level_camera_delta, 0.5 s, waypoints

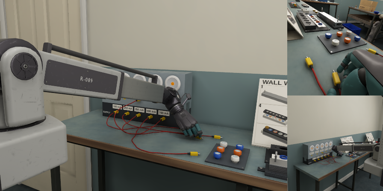R 246 377 1051, 47 87 11, 22 0 -97, 19, tips 16 21 105, 17 75 105, 6 36 86, -9 32 78, -18 32 70. Base. Camera 1205, 0 18 98, 100 -1 0

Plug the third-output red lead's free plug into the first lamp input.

R501510499500500500483t501512498i501486499m500501500r500500500l500500500 B500500500
